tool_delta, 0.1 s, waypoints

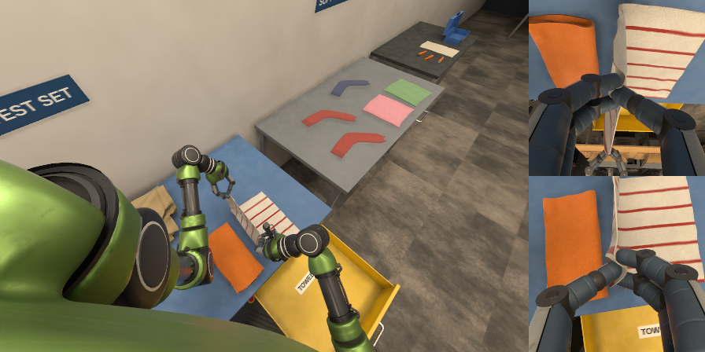R -3 725 224, -36 82 45, 78 0 62, 0, tips 0 -4 141, 12 8 145, -12 3 143. L -155 724 414, 23 93 -29, 78 0 63, 0, tips 0 3 142, 12 -5 144, -12 -3 144. Base. Head 20 55. Camera 1726, 0 82 57, 100 0 0

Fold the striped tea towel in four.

R500500500t500520488i500481490m500484492 L500500500500500499500t500479486i500517491m500516491 B500500500 E498501
